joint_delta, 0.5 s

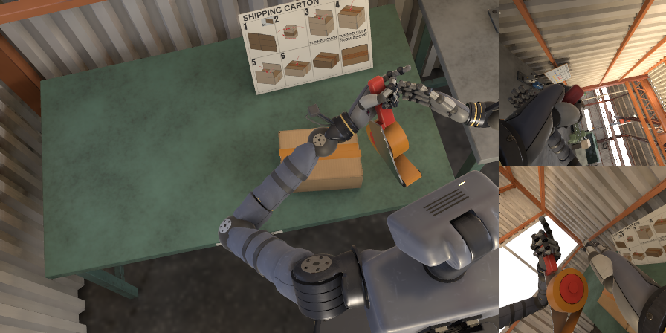R joints 31 63 -52 108 -7 35 151, 449 -117 408, -31 95 0, 94 31 14, 30, tips 55 104 74, 27 143 97, 4 153 102, -18 145 98, -40 123 85. L joints 43 32 -53 115 143 -10 31, 452 -65 568, -34 -80 50, -89 45 10, 0, tips 25 -78 92, 24 -106 124, 6 -37 71, -9 -32 65, -21 -39 71. Torso joints 853. Base. Camera -107 271 1674, 39 3 -92, -20 -97 -12

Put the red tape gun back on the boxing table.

R499501500501500499500529t530450524i496492506m500491505r502497502l501501500 L506503494503500506504500t500493493i501502501m500502497r500501498l500499499
